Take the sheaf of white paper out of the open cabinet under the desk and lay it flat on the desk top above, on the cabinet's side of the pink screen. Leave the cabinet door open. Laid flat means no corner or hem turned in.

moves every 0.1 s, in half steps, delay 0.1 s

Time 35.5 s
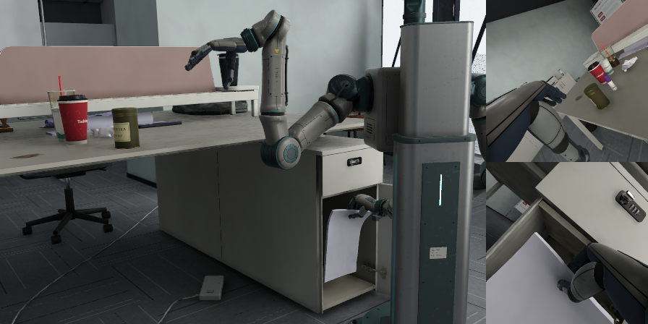C510 R601636713457571556457429556004t517540622i520560622m507558625r487552620l472553607e701582635 L474496594453588502588547497093t515510622i521397619m504395623r487394619l472398598e523551590

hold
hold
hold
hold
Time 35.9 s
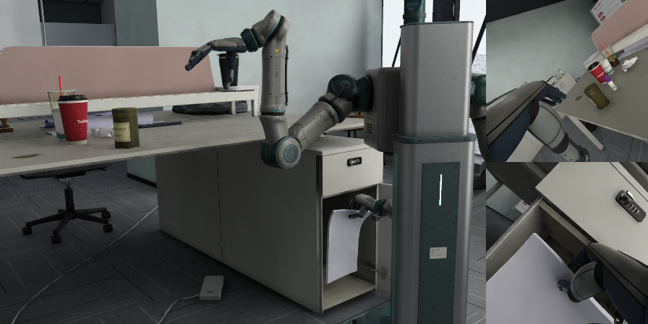C510 R601636713457571556457429556004t517540622i520560622m507558625r487552620l472553607e701582635 L474496594453588502588547497093t515510622i521397619m504395623r487394619l472398598e523551590

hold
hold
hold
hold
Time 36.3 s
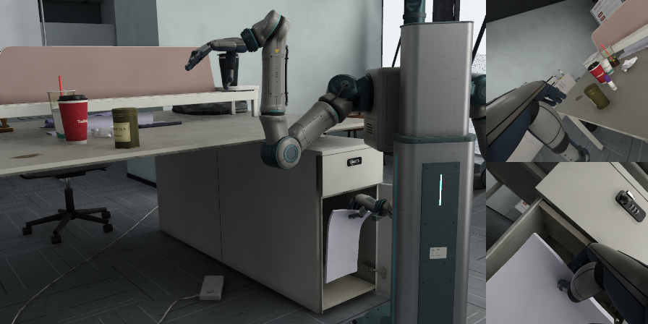C510 R601636713457571556457429556004t517540622i520560622m507558625r487552620l472553607e701582635 L474496594453588502588547497093t515510622i521397619m504395623r487394619l472398598e523551590

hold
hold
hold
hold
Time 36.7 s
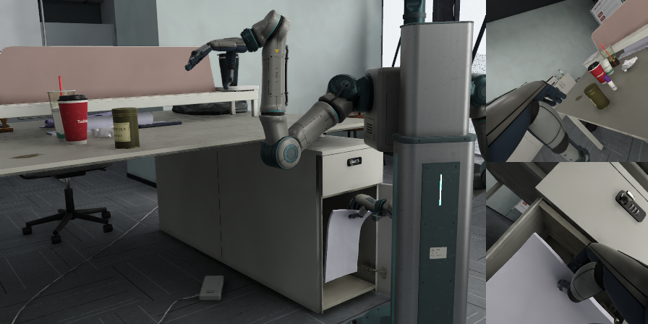C510 R601636713457571556457429556004t517540622i520560622m507558625r487552620l472553607e701582635 L474496594453588502588547497093t515510622i521397619m504395623r487394619l472398598e523551590

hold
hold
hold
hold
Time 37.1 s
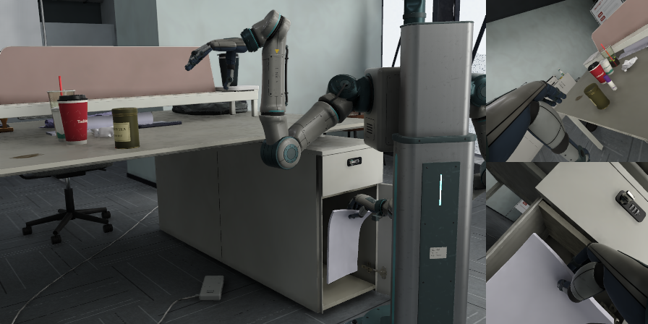C510 R601636713457571556457429556004t517540622i520560622m507558625r487552620l472553607e701582635 L474496594453588502588547497093t515510622i521397619m504395623r487394619l472398598e523551590

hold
R502498499
R507498493495496496500
R514498489490490492500
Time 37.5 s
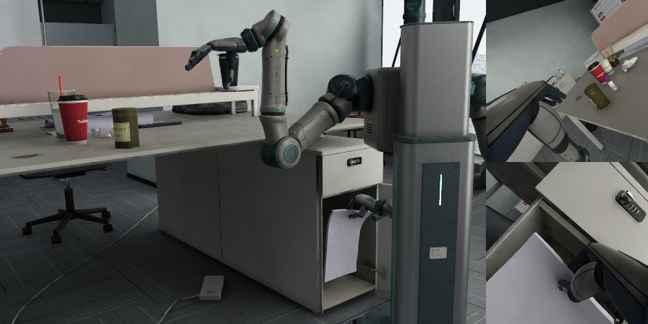C510 R601636712457571556457430557004t517540622i520560622m507558625r487552620l472553607e702582634 L474496594453588502588547497093t515510622i521397619m504395623r487394619l472398598e523551590

R523496484488486488500
R528496481484484486500e532488480
R524490478484484486500e543480509
R520486479484486486500e556466550
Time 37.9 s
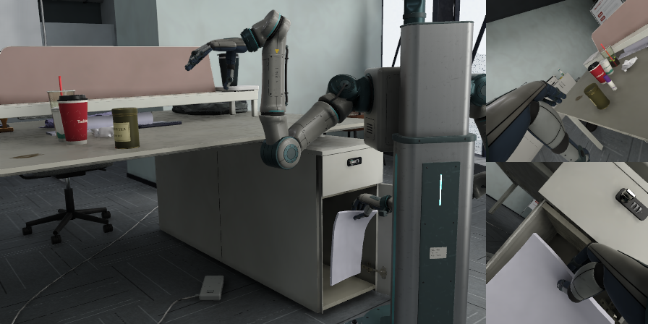C510 R607636708460581543444441558004t517539622i520560622m506557624r487552620l472553607e709579633 L474496594453588502588547497093t515510622i521397619m504395623r487394619l472398598e523551590

R521488478483488484500e559454577
R525486475479492480500e557444589
R528482473475496475500e544440588
R529476475476496472500e532440579
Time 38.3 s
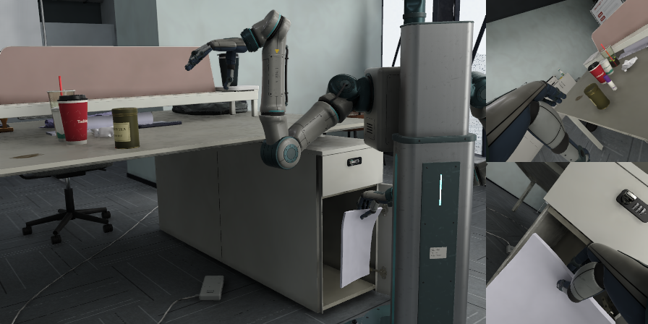C510 R612633703468590529434457561004t517539623i520559622m506556624r488552620l472553607e721568650 L474496594453588502588547497093t515510622i521397619m504395623r487394619l472398598e523551590

R524470478476496472500e521442572
R517466482474498473500e507450566
R514458484473500472500i500482494e498456562
R509452488473500472500
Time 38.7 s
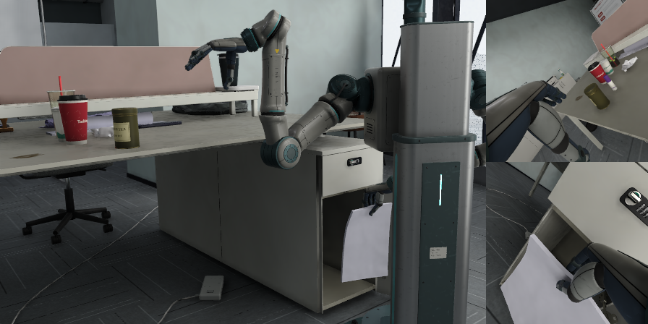C510 R617627698487598512426483566004t518538623i520558622m506555624r488551620l472553607e724557663 L474496594453588502588547497093t515510622i521397619m504395623r487394619l472398598e523551590

R504448491476500472500t504539476
R500440496476500472500t503541475i499482493m499485493r500498500l500498500
R498430497477500474500
R499418498m498485494e485444549
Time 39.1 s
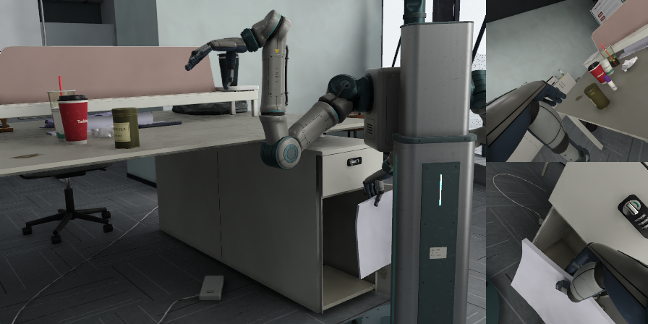C510 R619616695507600494426510566003t518537624i517556621m508554623r488550620l472552607e719548676 L474496594453588502588547497093t515510622i521397619m504395623r487394619l472398598e523551590

R502410499499502498500t503542475
R502402499505504504500
R498396501505504504500e510460513
R498390504503504505500e509460511
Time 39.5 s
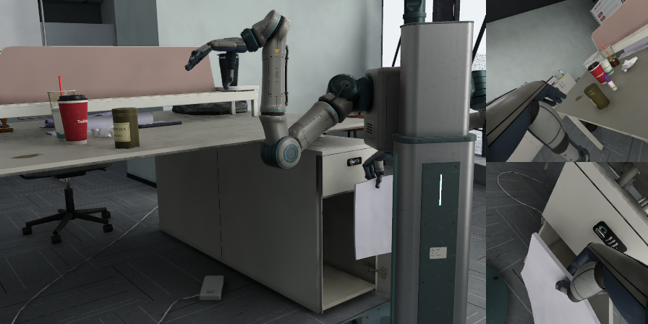C510 R620596695509599493427511567003t518537624i517556621m508554624r488549620l472551606e721538681 L474496594453588502588547497093t515510622i521397619m504395623r487394619l472398598e523551590

R499390503504504507500e506454510
R499390503506504506500e503454512
R499392503505504504500
R498394501505502504500
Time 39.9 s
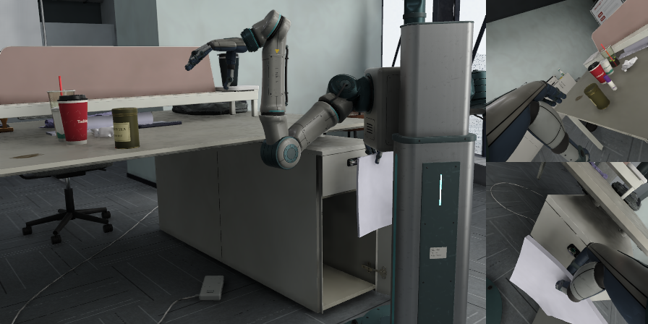C510 R619573696504600496429505570003t518537624i517556621m508554624r488549620l472551606e723528683 L474496594453588502588547497093t515510622i521397619m504395623r487394619l472398598e523551590

R498392501505502504500e496454512
R498394501505504504500
R499392503506504506500
R499392503506504506500
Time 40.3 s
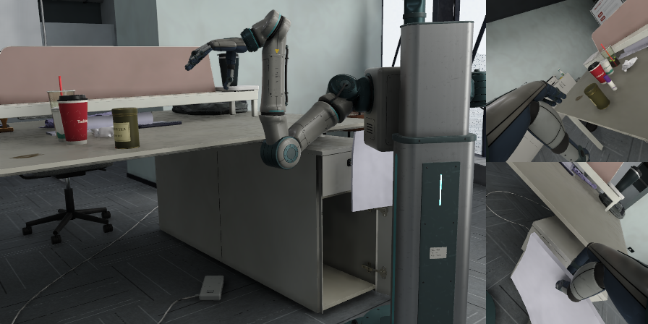C510 R619550696500600500430500572003t518537624i517556621m508554624r488549620l472551606e722517685 L474496594453588502588547497093t515510622i521397619m504395623r487394619l472398598e523551590

R498392504506504506500e487458510
R496394505508504509500e485460507
R498392504512504512500e491454501
R498394504515506512500e499444494
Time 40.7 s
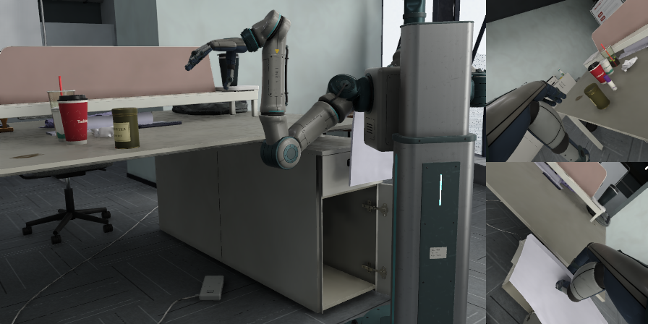C510 R618526697494600506433492573003t518537624i517557621m508554624r488549620l472551606e720508686 L474496594453588502588547497093t515510622i521397619m504395623r487394619l472398598e523551590

R496392505516506514500e500438488
R496394505516506514500e497442488
R496392505517506513500e498438482
R496392505517506513500e496440482
